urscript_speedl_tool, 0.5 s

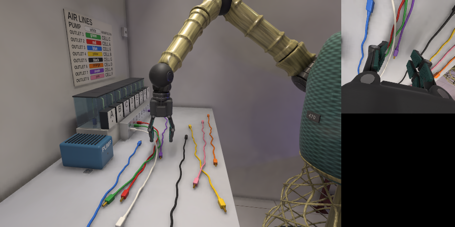R -34 298 687, -1 100 0, 100 1 2, 60. Base. Camera 379, 0 29 96, 100 -1 0

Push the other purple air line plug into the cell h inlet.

speedl(in_tool([-0.001, -0.005, 0.055, -0.01, -0.01, 0.00]), a=5)
rq_move(189)
set_base([0.000, 0.000, 0.000])
